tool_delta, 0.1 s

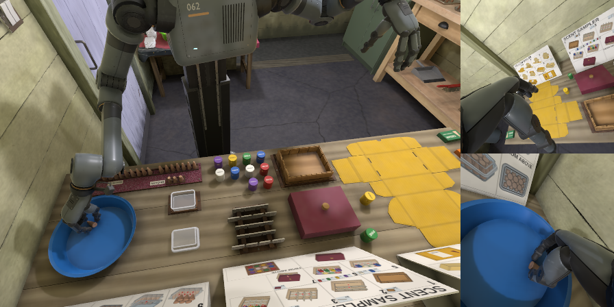R -464 706 270, 1 100 1, -60 1 -80, 9, tips 16 28 124, 25 64 125, 6 44 75, -13 40 67. L 441 325 616, 1 100 -1, -50 1 86, 96, tips 17 13 122, 29 -106 123, 6 -107 125, -18 -107 121. Base. Camera 1551, 0 78 62, 100 1 0

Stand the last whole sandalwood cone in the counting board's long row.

R501501500500500500501t500500500i500500500m500500499r500500500 L500499501500500500500 B500500500
